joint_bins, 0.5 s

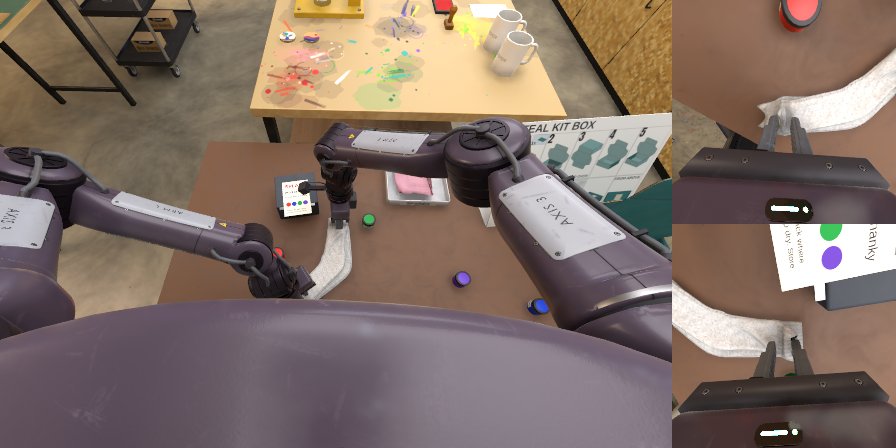R joints 74 -5 -117 51 -64 8 54, 482 13 36, -11 -1 -99, 99 10 -11, 23. L joints 68 39 -122 119 -44 -39 13, 265 105 35, 9 -12 -99, 60 -79 15, 19. Torso joints 830. Base. Camera 119 4 740, 45 2 -89, 5 -100 0

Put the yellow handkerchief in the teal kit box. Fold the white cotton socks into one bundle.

137 137 133 151 131 111 136 102 134 121 138 134 86 138 161 102 128 128 128 128
